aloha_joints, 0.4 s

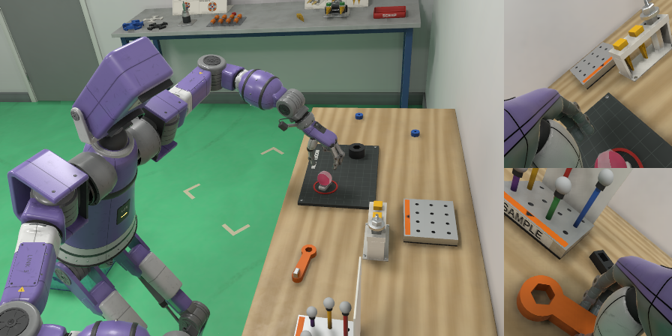R joints 95 62 -84 93 -112 40 -163, 575 -279 16, 1 0 -100, 93 36 0, 25, tips 15 26 124, 23 66 125, 6 66 125, -10 40 64. L joints 91 101 -77 107 80 -40 19, 432 496 106, 0 -1 -100, -99 -10 0, 55, tips 15 -12 124, 23 -82 125, 6 -82 125, -10 -40 66. Torso joints 408. Base. Camera 952 -697 970, -46 69 -55, 87 49 -12
[1.587, 1.763, -1.338, 1.869, 1.391, -0.696, 0.327, 0.57, 0.015, -0.012, 0.124, 0.023, -0.082, 0.125, 0.006, -0.082, 0.125, -0.010, -0.040, 0.066, 1.657, 1.078, -1.470, 1.621, -1.962, 0.696, -2.850, 0.26, 0.015, 0.026, 0.124, 0.023, 0.066, 0.125, 0.006, 0.066, 0.125, -0.010, 0.040, 0.064, 0.408, 0.000, 0.000, 0.000]

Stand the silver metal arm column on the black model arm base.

[1.597, 1.767, -1.311, 1.877, 1.405, -0.731, 0.323, 0.57, 0.015, -0.011, 0.124, 0.023, -0.082, 0.125, 0.006, -0.082, 0.125, -0.010, -0.040, 0.067, 1.675, 1.087, -1.461, 1.641, -1.952, 0.721, -2.849, 0.10, 0.017, 0.051, 0.116, 0.022, 0.053, 0.121, 0.006, 0.052, 0.120, -0.010, 0.041, 0.059, 0.408, 0.000, 0.000, 0.000]
